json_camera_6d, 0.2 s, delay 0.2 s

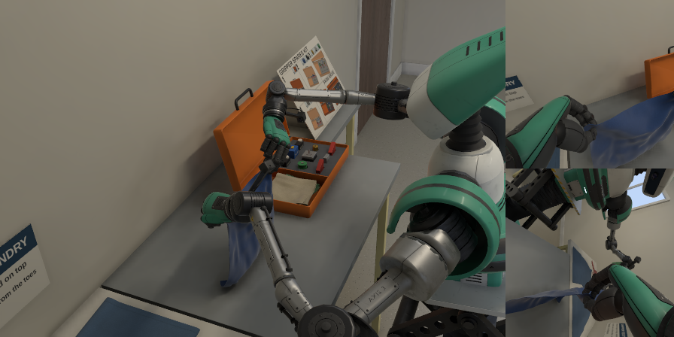R 40 -1 1544, -42 90 7, 44 27 -86, 0, tips 16 43 122, 23 55 124, 6 54 123, -10 43 56, -22 42 51. L -63 117 1366, 12 48 87, 89 33 -31, 0, tips 17 -43 122, 23 -56 124, 6 -54 124, -10 -43 56, -22 -42 51. Base. Camera 1838, -6 -86 -51
{"right": {"position": [0.040, -0.001, 1.544], "rotation": [0.792, 0.330, 0.513, 0.441, 0.271, -0.855], "gripper": 0.000, "thumb": [0.016, 0.043, 0.122], "index": [0.023, 0.055, 0.124], "middle": [0.006, 0.054, 0.123], "ring": [-0.010, 0.043, 0.056], "little": [-0.022, 0.042, 0.051]}, "left": {"position": [-0.063, 0.117, 1.366], "rotation": [0.437, -0.812, 0.387, 0.891, 0.334, -0.307], "gripper": 0.000, "thumb": [0.017, -0.043, 0.122], "index": [0.023, -0.056, 0.124], "middle": [0.006, -0.054, 0.124], "ring": [-0.010, -0.043, 0.056], "little": [-0.022, -0.042, 0.051]}, "base": [0.000, 0.000, 0.000]}

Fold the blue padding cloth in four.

{"right": {"position": [0.078, 0.029, 1.542], "rotation": [0.785, 0.320, 0.531, 0.450, 0.296, -0.843], "gripper": 0.000, "thumb": [0.017, 0.051, 0.119], "index": [0.022, 0.050, 0.122], "middle": [0.005, 0.051, 0.122], "ring": [-0.010, 0.044, 0.056], "little": [-0.021, 0.042, 0.051]}, "left": {"position": [-0.024, 0.146, 1.363], "rotation": [0.472, -0.801, 0.367, 0.875, 0.374, -0.308], "gripper": 0.000, "thumb": [0.017, -0.051, 0.119], "index": [0.022, -0.051, 0.123], "middle": [0.005, -0.050, 0.122], "ring": [-0.010, -0.043, 0.055], "little": [-0.021, -0.042, 0.051]}, "base": [0.000, 0.000, 0.000]}
